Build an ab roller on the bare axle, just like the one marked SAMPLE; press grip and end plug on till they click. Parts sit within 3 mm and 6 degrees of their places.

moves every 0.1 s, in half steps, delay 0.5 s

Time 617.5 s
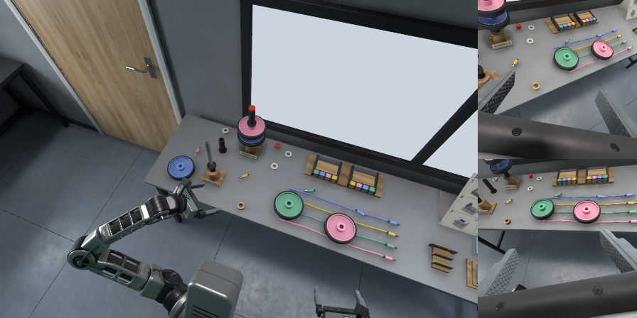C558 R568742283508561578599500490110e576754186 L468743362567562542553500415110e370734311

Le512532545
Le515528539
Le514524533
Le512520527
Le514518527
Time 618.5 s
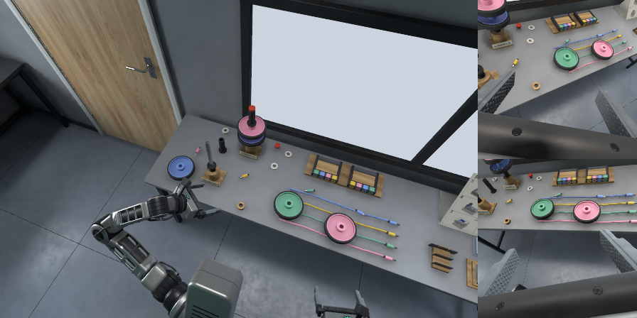C558 R568742283508562578599500490110e576754186 L468743362567562542553500415110e375753338

Le513512517
Le512510515
Le512510515
Le512512515
Le512512515
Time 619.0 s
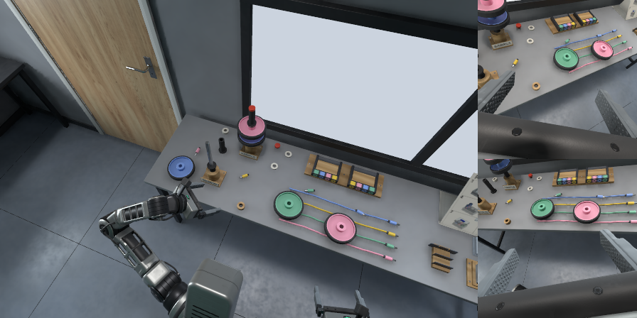C558 R568742283508561578599500489110e576754186 L468743362566562542553500415110e378757343

hold
Le509502507
hold
hold
hold
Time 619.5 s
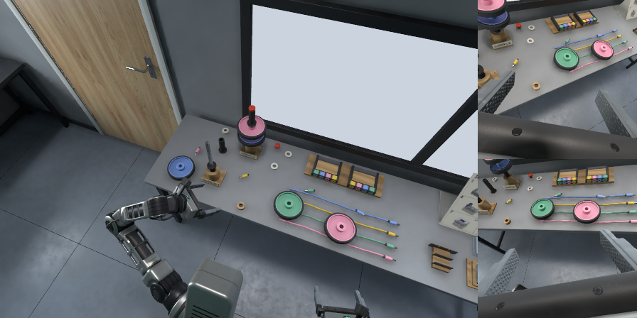C558 R568742283508562578599500489110e576754186 L468743362567562542553500415110e382760347

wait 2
Le508510510
hold
Le513508512
Le514510514
hold
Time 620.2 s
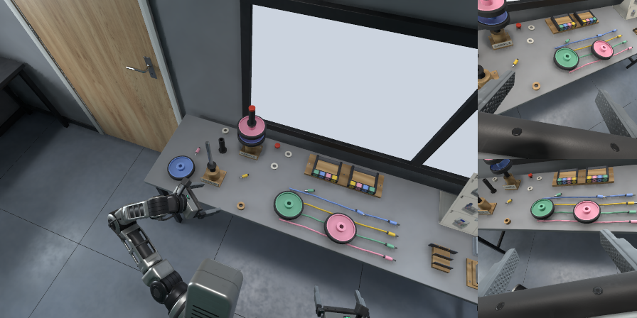C558 R568742283508562578599500490110e576754186 L468743362566562542553500415110e382761348

hold
hold
B500500501
B500500506
B501500515
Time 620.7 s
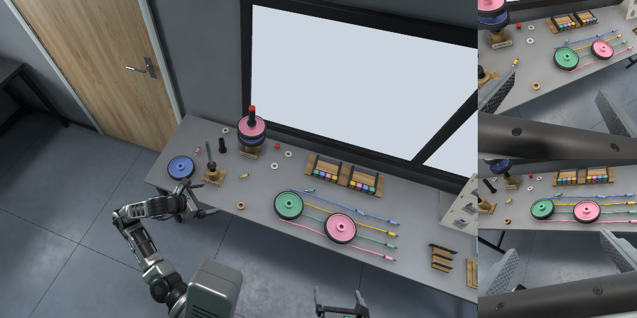C558 R568742283508561578599500490110e576754186 L468743362567562542553500415110e385763351

B502500526
R501500502 B503500537
L498500501500498500500 B503500546
R499500502 B504500554
B504500562
B505500569
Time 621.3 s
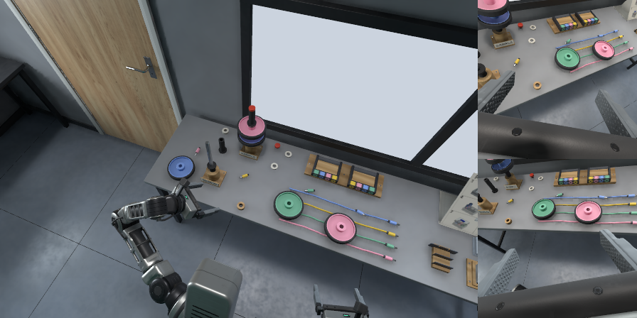C558 R567742287506561579600500492110e579754191 L465743362565562544556500417110e381763348

L498500500 B505501574
B505501578
B505501580
B506500581
R500500500 B506500581
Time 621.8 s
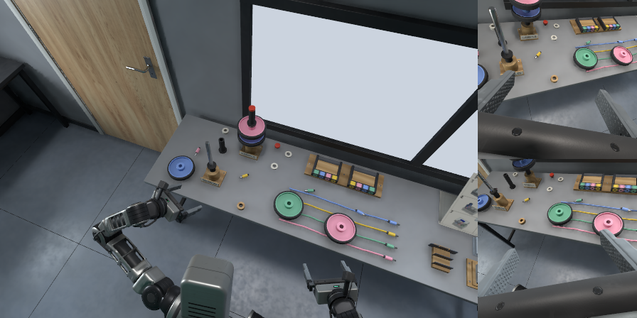C558 R558742308491562578599500512110e589754218 L444743362555562556571500430110e363763330

B506500580
B505500577
B505500572
B504501566
B504501559
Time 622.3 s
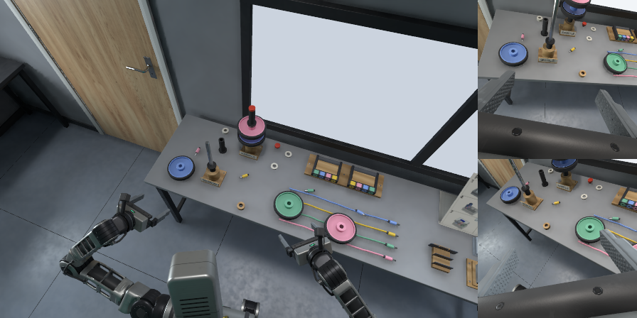C558 R538742335468562572592500540110e593754259 L412743354537562570589500454110e345763300

B504500552
B503500543
L502500501 B502500533
R501500498 B501500523
R503500499 L502500501 B501500512
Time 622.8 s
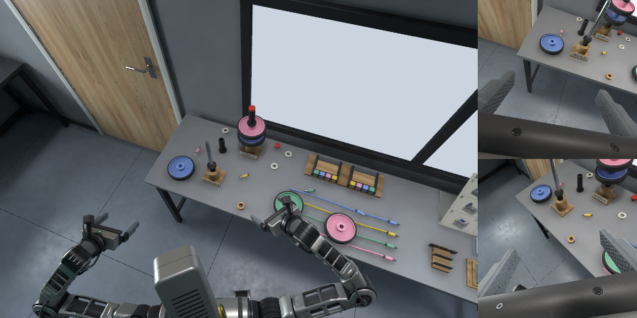C558 R513742354450562561578500563110e587754294 L387743339517562577598500479110e336763270

L503500502 B503500504
B511500500
B523500500
B535500500
B545500500
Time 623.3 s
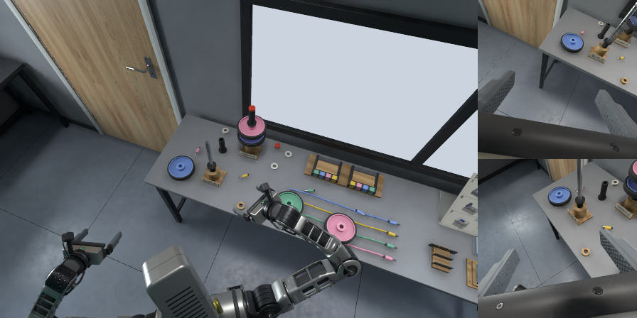C558 R499742361443562554569500573110e582754309 L376743329507562578600500492110e335763256

B554500501
B561500501
B565500501
B567500500
B566500501
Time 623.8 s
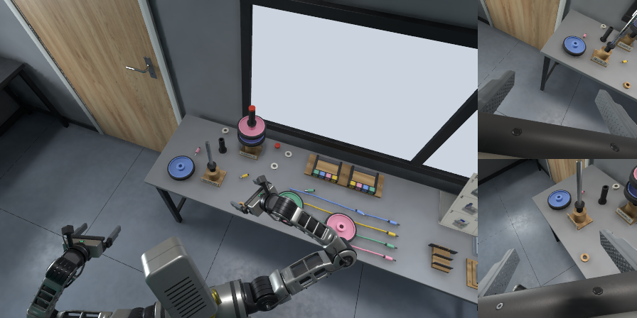C558 R497742371443561554569500573110e579754322 L374743340506562578600500492110e332763270

B563500501
B558500501
B551500500
B542500500
B531500500
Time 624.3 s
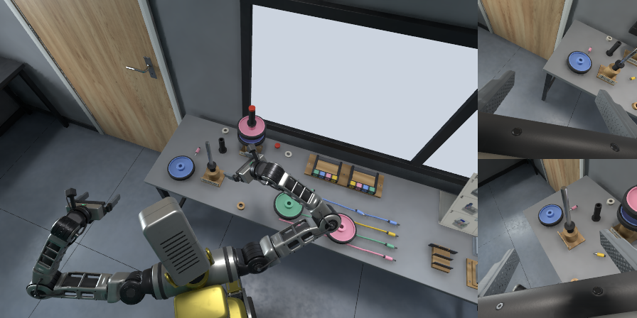C558 R489742404443561554568500573110e571754356 L366743372506562578600500492110e324763303

B520500500
hold
B502500493
B500500482
R503500499 B502500468
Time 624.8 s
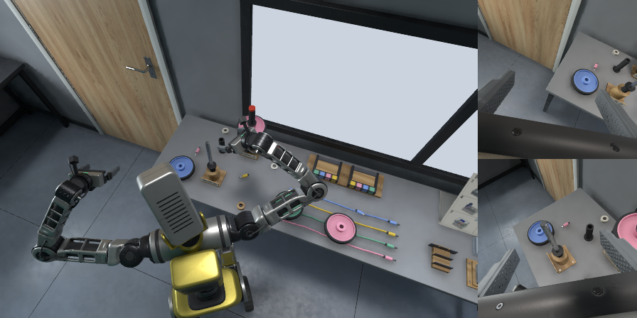C558 R482742431442562554568500573110e565754381 L360743399506562578600500492110e318763328

L501500503500502500500 B503500455
B505500444
R502500501 L501500503 B505500435
B505500429
L502500501 B505499425
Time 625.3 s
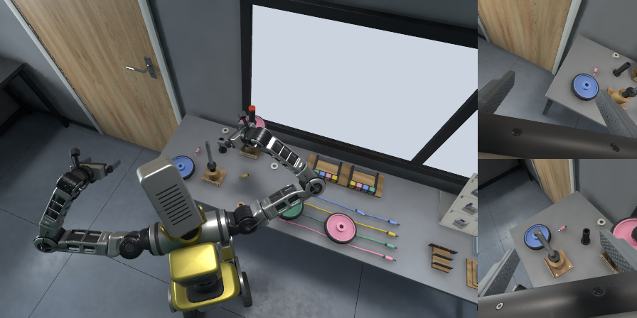C558 R485742433444562556571500571110e567754377 L361743406509562578599500489110e318763336

B506499423
R500500500 B505500424
B505500428
B504500434
B504500442
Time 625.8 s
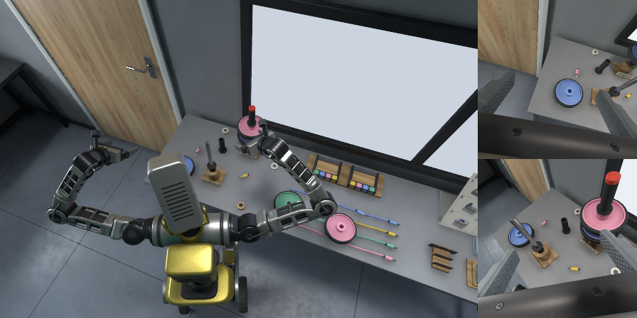C558 R508742424458561567585500553110e575755349 L381743426527562574594500466110e324763370

B503500452
L498500498 B503500464
B502500477
R498500502
L496500500
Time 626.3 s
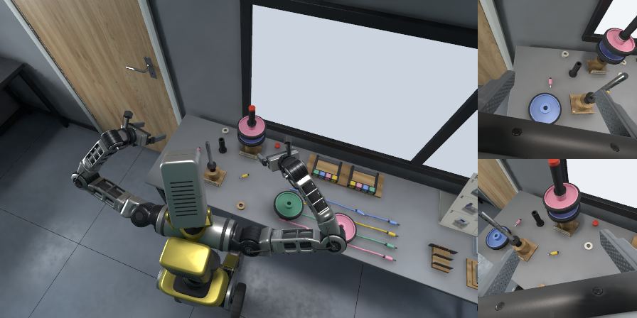C558 R529742409476561575595500531110e576755324 L407743442544562565583500444110e335763398

hold
hold
hold
E498500
E481500
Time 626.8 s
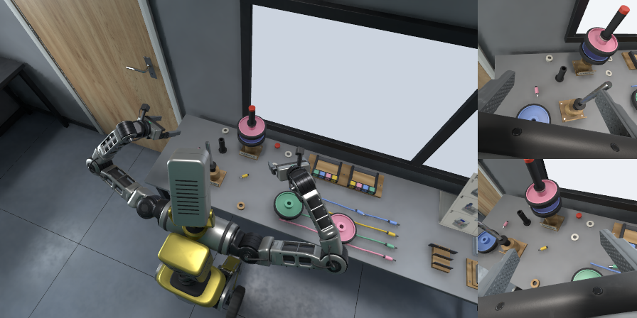C558 R538742401485561577598500519110e574754311 L420743447551562560576500435110e343763411

E453501
E424501
E410501
E418501
E446501
hold
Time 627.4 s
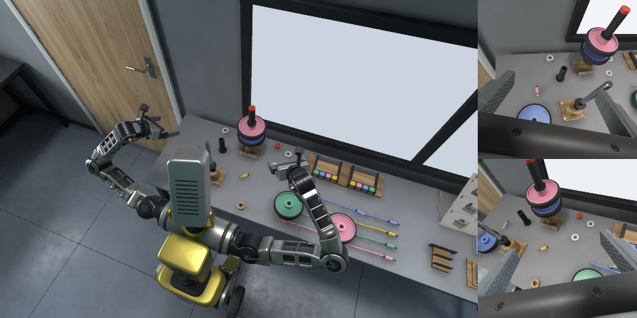C558 R538742401485562577598500519110e574754311 L419743447551562560576500435110e343763411

hold
hold
hold
hold
hold
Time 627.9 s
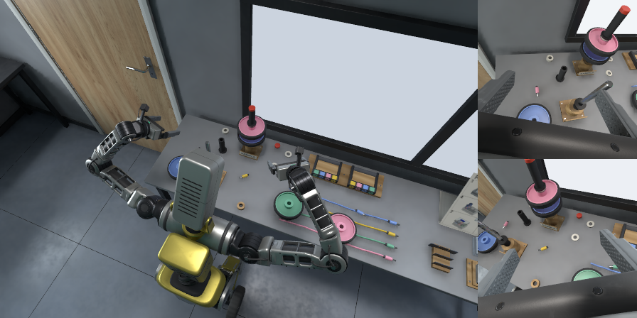C558 R538742401485562577598500519110e574754311 L419743447551562560576500435110e343763411

R501518511500500500495
R501540522500500500484
R503566535500498500500
R504584546500498500490
R504594550
R503596551500498500492
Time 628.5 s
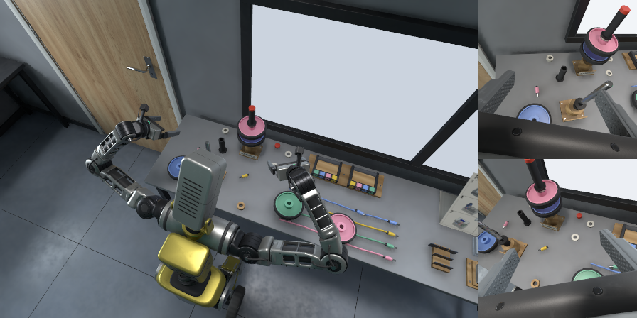C558 R538743402485561577598500519105e575755311 L419743447551562560576500435110e343763411

R504596553
R504596553500498500495e504508516
R504598553
R503596551500498500496
R504598553
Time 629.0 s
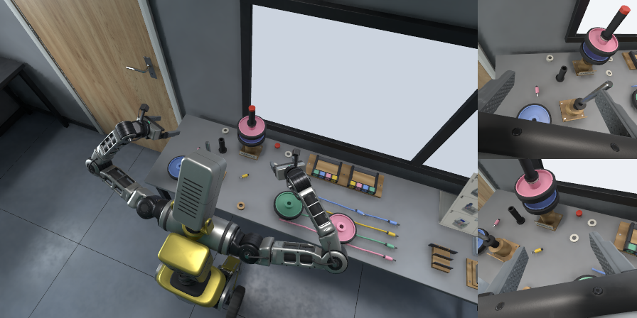C558 R539765413484562577598500521076e577761312 L419743447551562560576500435110e343763411

R504596553
R504596553502500499500e502504549
R504596553502498499500e500504555
R504596553e498510560
R504596553500500500503
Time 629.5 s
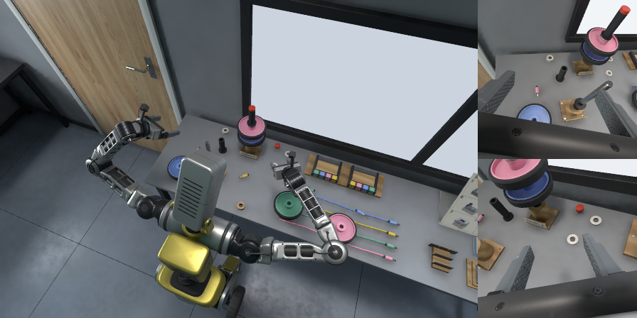C558 R540791427482562576597500523067e578763319 L419743447551562560576500435110e343763411

R504594553500500500500
R504590550
R504572541501500502496
R503550530
R502524517502500499500
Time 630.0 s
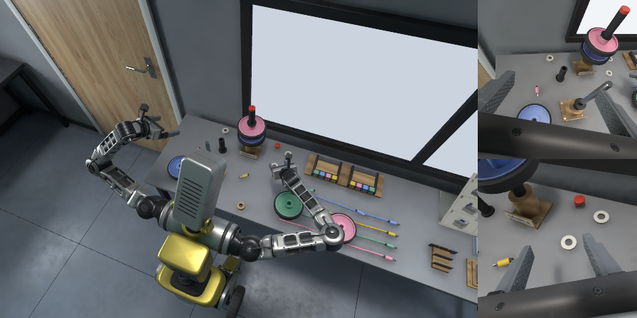C558 R540817441481562576597500524068e578766335 L419743447551562560576500435110e343763411

R503508505
hold
hold
hold
hold
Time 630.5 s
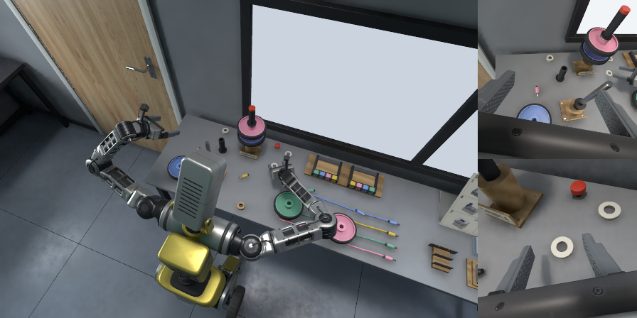C558 R541833450480562576597501525066e576773345 L419743447551562560576500435110e343763411

hold
R497510511
R494520522
R491528525e489508533
R494530522e489512531
R496530514e494516522
R498528505e497520506
R501520502e500518500
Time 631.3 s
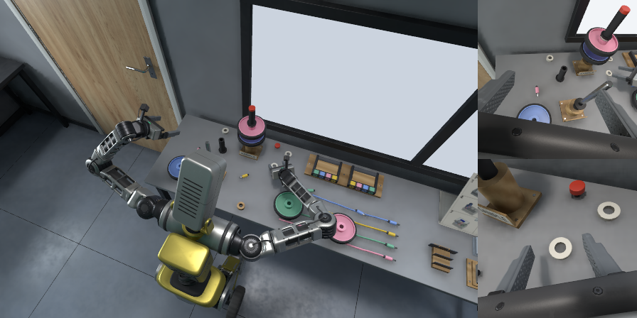C558 R541835452481561577597500525066e575775348 L419743447551562560576500435110e343763411

R501516502
R500510500
hold
hold
R500500500500500500460
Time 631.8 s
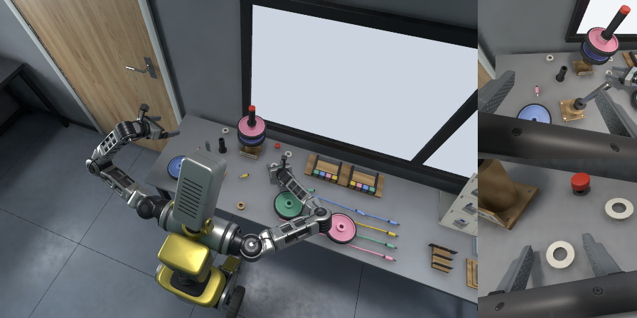C558 R539842456480561577597500525066e574778353 L419743447551562560576500435110e343763411

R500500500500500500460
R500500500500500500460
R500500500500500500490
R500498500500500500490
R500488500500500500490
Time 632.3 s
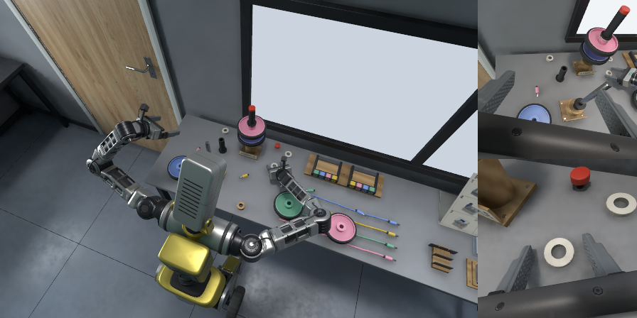C558 R540844456481561577597500525066e574780353 L419743447551562560576500435110e344763412

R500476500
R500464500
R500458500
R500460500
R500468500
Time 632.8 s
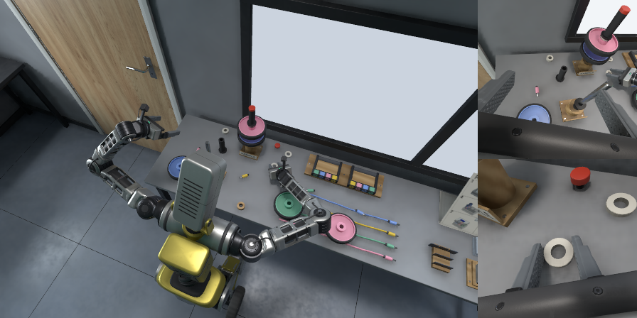C558 R539843456481561577597500525039e574779353 L419743447551562560576500435110e344763412

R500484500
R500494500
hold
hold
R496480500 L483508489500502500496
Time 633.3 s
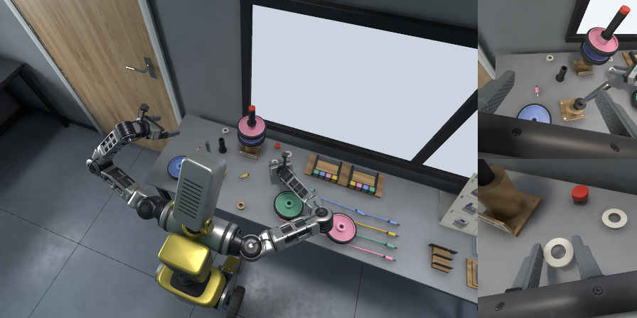C558 R540834456481561577597500525039e574773351 L419743447551562560576500435110e344763412

R490458499 L462518475500506500488
R475444495 L435528460500510500500
R458444493500498500500 L420538450500512500492
R438438490500496500500e493468508 L412542443500514500500e456574410
R422430490 L411544441500514500492
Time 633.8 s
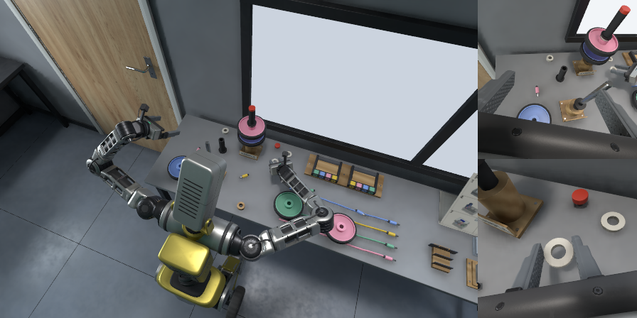C558 R539832456480561577597500525039e574772351 L418743446552562559576500434106e343764411

R416428488500496500500 L412550443500514500500
R414428485 L415558448498514501492
R414424485498496501500e477454524 L427572458498516501500
R416424484e472446524 L444588471498518501496
R418424483500496500500 L471600493498516501500
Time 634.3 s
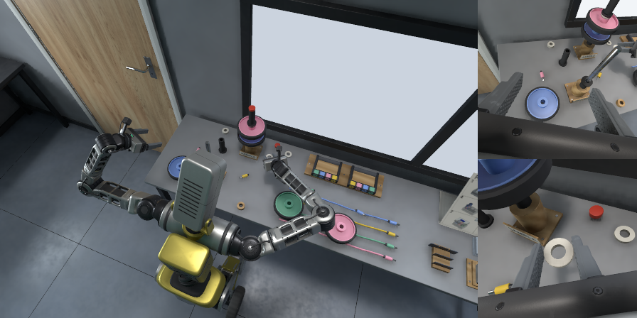C558 R526815454479561576596500526039e573764352 L398753433558561554568500427082e331781390

R420422482 L499606512499514503500e523564437
R420422482500498500500 L524604528499512503500e522548452
R421420479500498500500 L541598537498508501500e519534467
R422420478500498500500 L552592545500506500500e514524479
R422420478500498500500 L553590548501506502503e508514489
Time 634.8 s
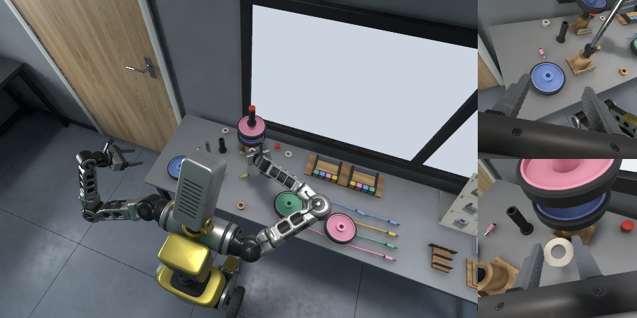C558 R504795450477561575596500529039e567753358 L381774424566561545557500418070e333804370

R422420478500498500500 L554588550501506502500e504506503
R424420477500498500500 L554588550500506500496e500502509
R431428478 L553586548500506500500e496496518
R439438483500498500500 L550584546501506502500
R445458491 L542568539
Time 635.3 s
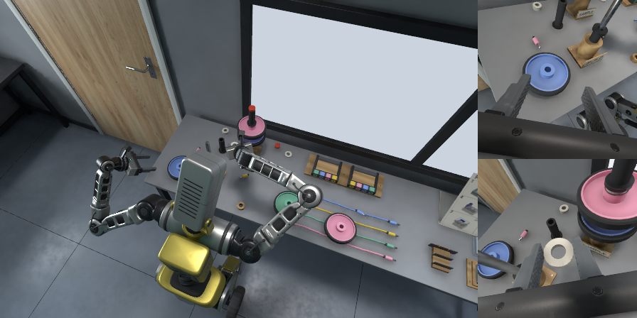C558 R483774445476562575595500531039e556739363 L392800434569562538549500413073e337813361

R450476495501498502500 L530548529501502502500
R455498501501496502500 L513524516
R463512507 L504508507
R475524504
R489526501
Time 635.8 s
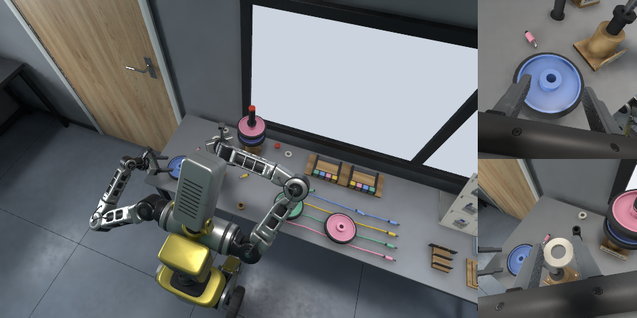C558 R465757440475562575595500532039e542728365 L406822446571562534544500410069e336813366

R498518501 L500498500
hold
hold
hold
Le506512499
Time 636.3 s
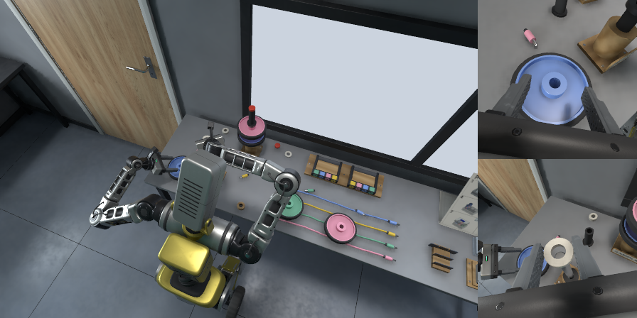C558 R457760441473561574594500533039e537727369 L408825448571562534543500410069e336812368

Le520536503
Le533556507
Le541560509
Le545558512
Le549558515
L500500500499500498500e552556517
